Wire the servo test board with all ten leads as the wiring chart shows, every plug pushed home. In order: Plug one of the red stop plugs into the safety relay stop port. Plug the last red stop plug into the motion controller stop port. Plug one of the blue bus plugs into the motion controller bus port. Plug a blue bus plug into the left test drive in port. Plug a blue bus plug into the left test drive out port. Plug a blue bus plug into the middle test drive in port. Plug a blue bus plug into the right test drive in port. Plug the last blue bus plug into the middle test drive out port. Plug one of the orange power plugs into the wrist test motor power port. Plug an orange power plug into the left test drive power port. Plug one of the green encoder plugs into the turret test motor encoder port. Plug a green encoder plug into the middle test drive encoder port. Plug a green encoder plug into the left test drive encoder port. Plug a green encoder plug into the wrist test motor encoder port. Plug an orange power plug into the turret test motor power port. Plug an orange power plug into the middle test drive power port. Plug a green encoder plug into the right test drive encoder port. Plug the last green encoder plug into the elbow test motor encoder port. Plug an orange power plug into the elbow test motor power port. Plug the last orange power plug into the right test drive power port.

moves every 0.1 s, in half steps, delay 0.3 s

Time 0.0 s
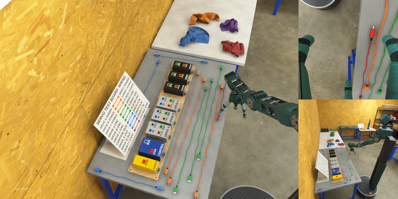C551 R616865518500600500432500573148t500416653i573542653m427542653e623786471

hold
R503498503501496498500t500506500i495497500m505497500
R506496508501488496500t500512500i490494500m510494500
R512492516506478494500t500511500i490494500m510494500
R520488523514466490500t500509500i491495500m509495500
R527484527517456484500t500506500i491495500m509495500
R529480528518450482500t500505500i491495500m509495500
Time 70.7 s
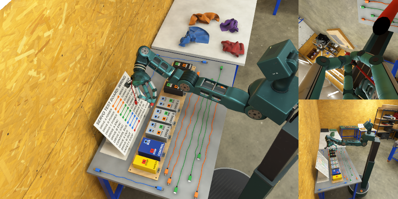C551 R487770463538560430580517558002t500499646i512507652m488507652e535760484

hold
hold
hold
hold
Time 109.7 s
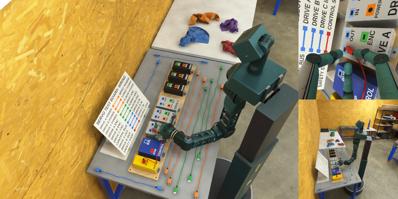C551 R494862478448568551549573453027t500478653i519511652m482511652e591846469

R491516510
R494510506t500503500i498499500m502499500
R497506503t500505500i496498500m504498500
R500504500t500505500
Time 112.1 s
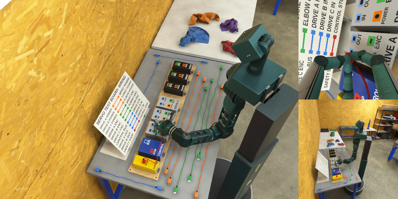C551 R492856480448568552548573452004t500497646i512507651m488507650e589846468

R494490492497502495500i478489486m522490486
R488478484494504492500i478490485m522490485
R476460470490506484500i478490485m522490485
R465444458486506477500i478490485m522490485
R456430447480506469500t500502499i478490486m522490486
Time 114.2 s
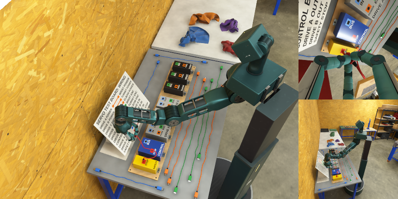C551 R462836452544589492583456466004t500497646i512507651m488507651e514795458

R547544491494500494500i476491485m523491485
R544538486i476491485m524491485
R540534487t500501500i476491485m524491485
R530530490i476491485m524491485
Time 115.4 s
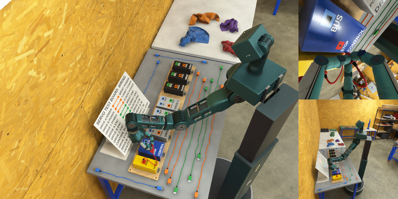C551 R483860450560577479573436477004t500497646i512507651m488507651e526815463

R500502500i476492485m524492485
R500506500i476492485m524492485
R500512500i476492485m524492485
R500518500i476492485m524492485
R500518500i476492485m524492485
R500518500i476492485m524492485
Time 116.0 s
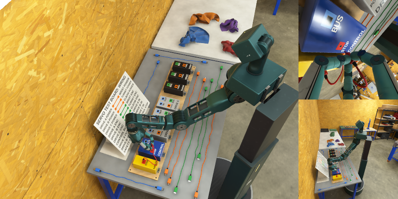C551 R483860450560577479573436477004t500497646i512507651m488507651e526815463

R500516500i476492485m524492485
R500512500t500501500i476492485m524492485
R500508500i476492485m524492485
R500506500t500500499i476492485m524492485
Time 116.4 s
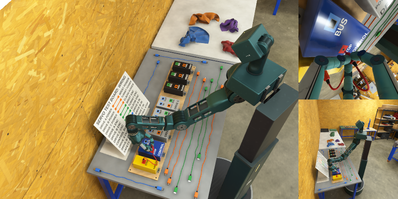C551 R483864450560577479573436477004t500497646i512507651m488507651e526815463

Rt500500499i476492484m524492484
Rt500500501i476492484m524492484
Rt500500501i476492485m524493485
Ri476493485m524493485
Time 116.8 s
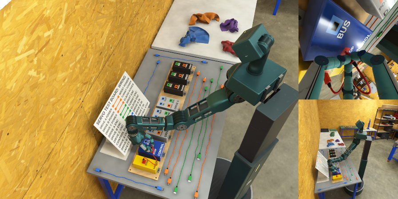C551 R482866450560577479573436477004t500497646i512507651m488507650e526815463

Rt500503498i472490480m528490480
R500504500502500501500t500505497i470488478m530488478
R502506499503500503500i469488477m531488477
R502510499i469488477m531488477
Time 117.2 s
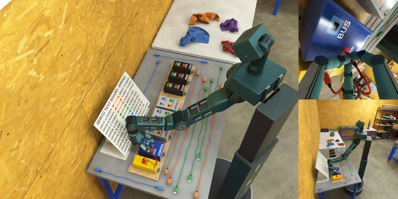C551 R482866450560577479573436477004t500497646i512507650m488507650e526815463

R502514499i469488477m531488477
R502518499i469488477m531488477
R504522499i469488478m531489478
R505522497500500500500i470489478m530489478
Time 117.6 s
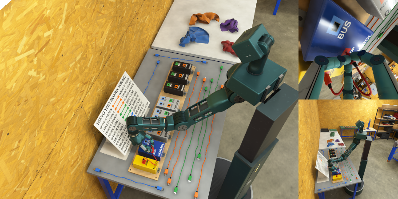C551 R482866450559578480574438476003t500498646i512507650m489507650e527816463

R505520497i470489478m530489478
Rt500503498i469489477m531488477
Rt500508494i474485480m526485480
hold
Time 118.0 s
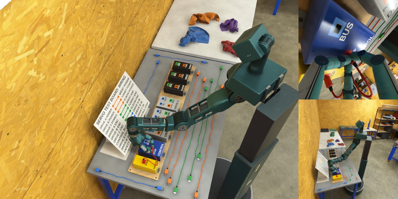C551 R482868450559578480574438476003t500498645i512507650m489507650e527816463

hold
R502506499t500504498i486492492m514492492
R500500500t500500501i499500500m501500500
R500500500t500499500i501500500m499500500
R500500500t500498500m499500500
Rt500497500i501500499m499500499
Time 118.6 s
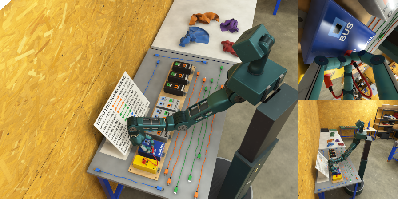C551 R483868450559578480575438476003t500498645i512507650m488507650e527816463

Rt500497500i501501499m499501499
R498494501t500497500i502501499m498501499
R493486502i502501500m498501500
R488476505t500497501
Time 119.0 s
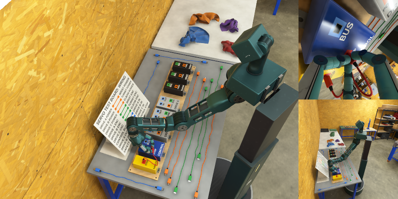C551 R482868450559578480574438476008t500496645i514508651m486508651e527817463

R486468506t500492504i501501501m498501501
R484464505t500489506i502501502m498501502
R484466505t500490505i502501502m498501502
R486474504t500493503i502501501m498501501
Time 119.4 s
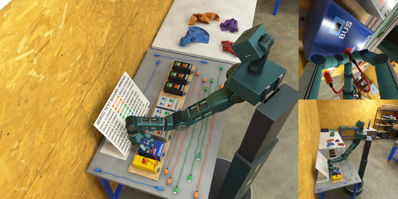C551 R481865450559578480574438476013t500493645i516509650m484509650e526815463

R491482503
Rt500497501
hold
hold
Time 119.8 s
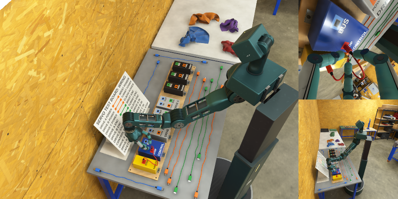C551 R478858451559578480574438476024t500481652i518510652m482510652e522811463

R495486503t500497500i502501500m497502500
R492468506499500502500
R492452506
R498448501
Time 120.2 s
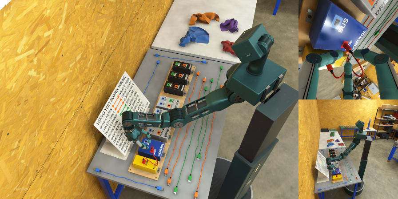C551 R477857451559578480574438476027t500478652i519511652m482511652e522810463

R505456497
R510472495501500498500
R507488496
R502496499
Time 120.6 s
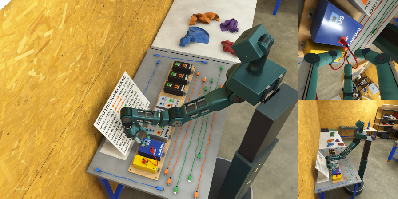C551 R476849452558579480575438476032t500476652i520512652m479512652e520807464

hold
R500500500
hold
B503500507
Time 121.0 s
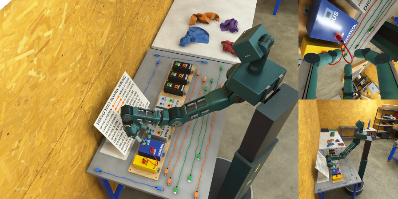C551 R477845451559578480575438476032t500476652i520512652m479512652e520807463

B507500520
B511500536
R498502499 B515501550
B519501561
R499500498 B522501567
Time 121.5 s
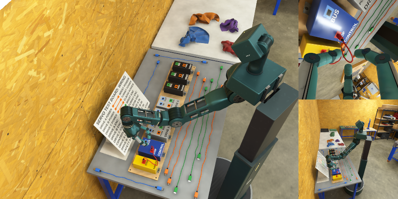C551 R477845449559578481575438478032t500476652i520512652m479512652e519807462

B524502573
B524502576
B523502573
R501500498 B522501567
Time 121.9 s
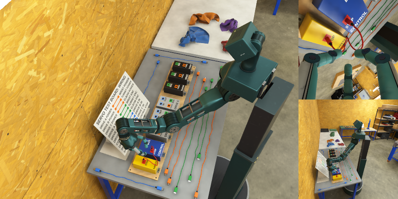C551 R474845433562578492578438491032t500476652i520512652m479512652e513807453

B520501560
B517501551
R501500502 B513501540
B508500525
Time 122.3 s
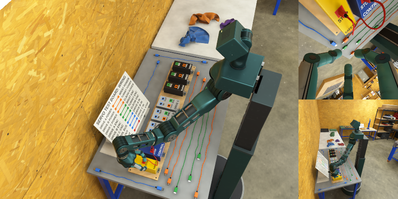C551 R474845412562578505578438508032t500476652i520512652m479512652e508807440

R501500502 B503500510
R501498502
hold
hold
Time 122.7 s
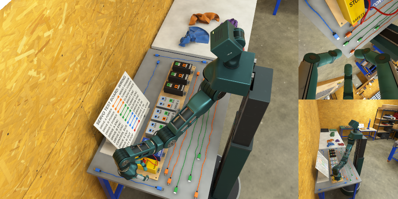C551 R476845400561578513576438517032t500476652i520512652m479512652e506807432

hold
hold
R496502501500508500500
R491504503501518502500
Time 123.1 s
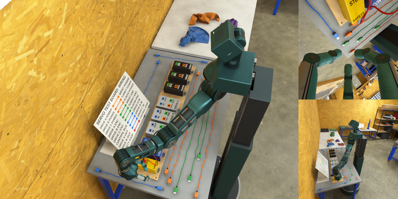C551 R476845400561578513576438517032t500476652i520512652m479512652e506807432

R483506507501530504500
R476510509500542506500
R472514510500552506500
R469514512501558504500
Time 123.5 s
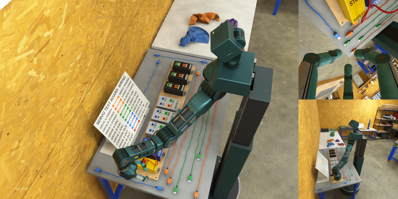C551 R475845400561579509578438512032t500476652i520512652m479512652e506807433

R467514511501560504500
R465514510501560504500
R467516511499560504500
R467516511499560504500
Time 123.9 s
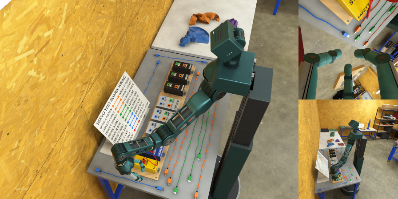C551 R469848402558581488579441484032t500476652i520512652m479512652e505809438

R467516513499560502500
R467516511498560499500
R467516511496558499500
R468516509496558501500
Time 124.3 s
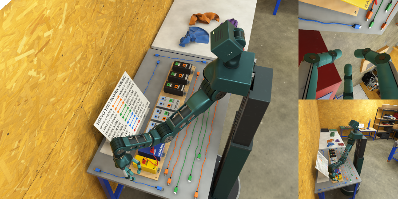C551 R461851403544582465566443451032t500476652i520512652m479512652e504812443

R467516511496560499500
R469514512494560498500
R469514512494560498500
R470516510495560496500
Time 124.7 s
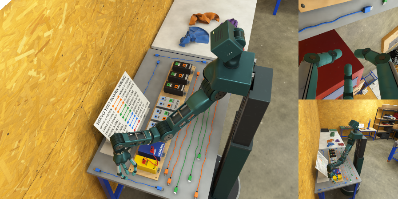C551 R454855405525581447539442429032t500476652i520512652m479512652e505815448

R470514510493560496500
R470514510493560496500
R471512512491558495500
R471512512491558495500
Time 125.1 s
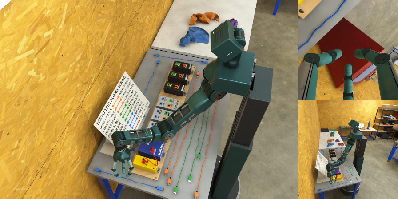C551 R446858407501579438504438421032t500476652i520512652m478512652e506818451

R474512511491560495500
R474512509489560495500
R474512511487558494500
R474512511487558494500
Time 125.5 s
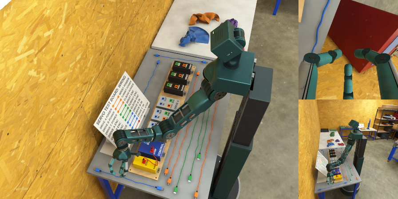C551 R439860409476575439469434431032t500476652i520512652m478512652e508821453

R474512511487558494500
R476510511485558493500
R476510511485558493500
R476512511485558495500
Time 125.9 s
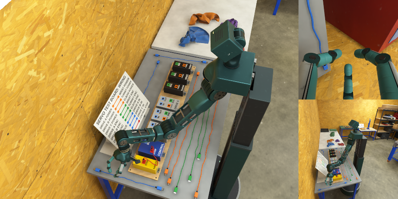C551 R433863412454572448441432457032t500476652i520512652m478512652e510823455

R478512512483558495500
R478512512480558496500
R478512512480556496500
R479514513480556496500
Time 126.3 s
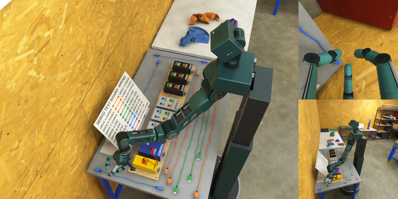C551 R427865414438570464427432493032t500476652i520512652m478512652e511824455

R479514513478556497500
R479514513477556499500
R479516513477554501500
R481518513477554501500
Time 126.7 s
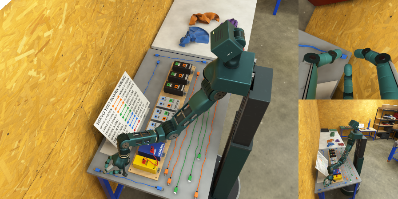C551 R422868417429568482430436533032t500476652i520512652m478512652e513825455

R481524513475554501500
R481524513474554503500
R483524514477550506500
R488522513479544506500
